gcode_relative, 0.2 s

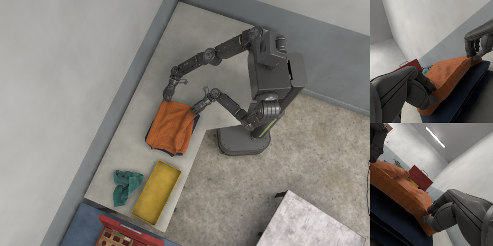R 609 -44 890, 28 55 -79, 35 70 62, 0, tips 18 29 103, 18 42 106, 3 38 106, -11 38 102, -23 39 92. L 456 32 890, 53 13 -84, -64 -58 -50, 2, tips 9 -26 104, 18 -40 105, 3 -41 107, -11 -40 103, -23 -39 92. Base. Camera 488 690 2825, 1 -28 -96, -100 6 -3

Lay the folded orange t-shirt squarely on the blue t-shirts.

T1 G91 G1 X0.5 Y-0.4 Z-1.3 A-0.2 B0.2 C0.0 S0.0
T1 M100 (thumb) -1.8 -8.7 7.5
T1 M100 (index) 1.8 8.8 6.0
T1 M100 (middle) -1.0 8.2 3.3
T1 M100 (ring) 0.0 4.6 0.5
T1 M100 (little) -1.1 4.1 0.5
T2 G91 G1 X-0.1 Y-0.1 Z-0.3 A0.0 B0.0 C0.0 S0.0
T2 M100 (thumb) -1.6 8.5 7.4
T2 M100 (index) 1.7 -9.3 5.9
T2 M100 (middle) -0.2 -6.8 3.6
T2 M100 (ring) -1.1 -5.3 0.5
T2 M100 (little) -1.0 -4.6 0.5
